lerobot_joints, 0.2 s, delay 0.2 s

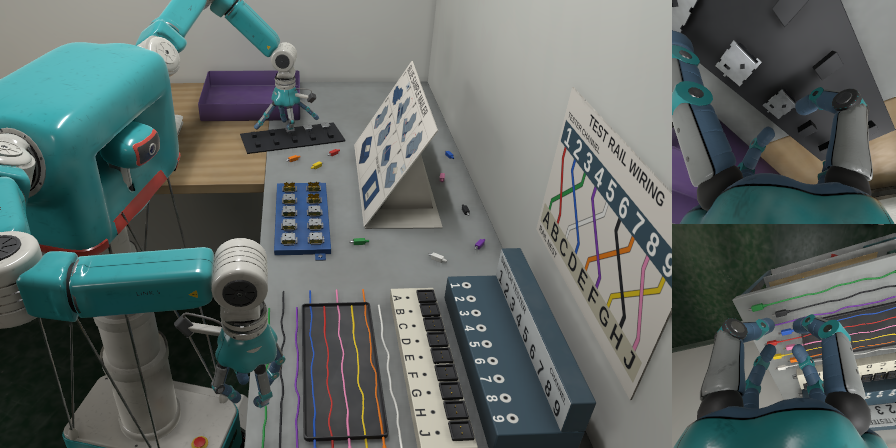R joints 73 71 -65 74 94 -92 -28, 523 -451 167, -1 0 -100, 68 73 0, 33, tips 0 -23 123, 22 0 123, 0 23 123, -23 0 123. L joints 37 113 -80 102 -71 46 -65, 247 635 30, 0 0 -100, 55 -84 1, 36, tips 0 25 111, 96 0 109, 0 -24 111, -94 0 111. Torso joints 497. Base. Camera 761 -992 870, -17 80 -58, 97 22 2
{"right_j1.pos": 73.3, "right_j2.pos": 71.1, "right_j3.pos": -65.4, "right_j4.pos": 74.5, "right_j5.pos": 94.1, "right_j6.pos": -92.0, "right_j7.pos": -27.9, "right_grip.pos": 26, "right_thumb_x.pos": 0.0, "right_thumb_y.pos": -23.0, "right_thumb_z.pos": 123.4, "right_index_x.pos": 22.2, "right_index_y.pos": 0.0, "right_index_z.pos": 123.2, "right_middle_x.pos": 0.0, "right_middle_y.pos": 23.0, "right_middle_z.pos": 123.0, "right_ring_x.pos": -22.6, "right_ring_y.pos": 0.0, "right_ring_z.pos": 123.0, "left_j1.pos": 36.5, "left_j2.pos": 113.1, "left_j3.pos": -79.9, "left_j4.pos": 102.0, "left_j5.pos": -70.6, "left_j6.pos": 45.9, "left_j7.pos": -64.9, "left_grip.pos": 28, "left_thumb_x.pos": 0.0, "left_thumb_y.pos": 24.8, "left_thumb_z.pos": 111.0, "left_index_x.pos": 95.9, "left_index_y.pos": 0.0, "left_index_z.pos": 108.7, "left_middle_x.pos": 0.0, "left_middle_y.pos": -24.4, "left_middle_z.pos": 111.3, "left_ring_x.pos": -93.6, "left_ring_y.pos": 0.0, "left_ring_z.pos": 110.9, "t1.pos": 496.9, "forward.pos": 0.0, "left.pos": 0.0, "turn_left.pos": 0.0}

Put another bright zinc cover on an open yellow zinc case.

{"right_j1.pos": 73.3, "right_j2.pos": 71.2, "right_j3.pos": -65.4, "right_j4.pos": 74.5, "right_j5.pos": 94.1, "right_j6.pos": -91.9, "right_j7.pos": -27.8, "right_grip.pos": 26, "right_thumb_x.pos": 0.0, "right_thumb_y.pos": -22.6, "right_thumb_z.pos": 123.4, "right_index_x.pos": 22.0, "right_index_y.pos": 0.0, "right_index_z.pos": 123.0, "right_middle_x.pos": 0.0, "right_middle_y.pos": 23.2, "right_middle_z.pos": 123.0, "right_ring_x.pos": -22.0, "right_ring_y.pos": 0.0, "right_ring_z.pos": 123.2, "left_j1.pos": 36.6, "left_j2.pos": 112.2, "left_j3.pos": -79.6, "left_j4.pos": 101.5, "left_j5.pos": -71.5, "left_j6.pos": 45.8, "left_j7.pos": -64.1, "left_grip.pos": 28, "left_thumb_x.pos": 0.0, "left_thumb_y.pos": 24.5, "left_thumb_z.pos": 111.5, "left_index_x.pos": 96.3, "left_index_y.pos": 0.0, "left_index_z.pos": 108.3, "left_middle_x.pos": 0.0, "left_middle_y.pos": -24.9, "left_middle_z.pos": 111.6, "left_ring_x.pos": -96.6, "left_ring_y.pos": 0.0, "left_ring_z.pos": 108.0, "t1.pos": 496.9, "forward.pos": 0.0, "left.pos": 0.1, "turn_left.pos": 0.0}
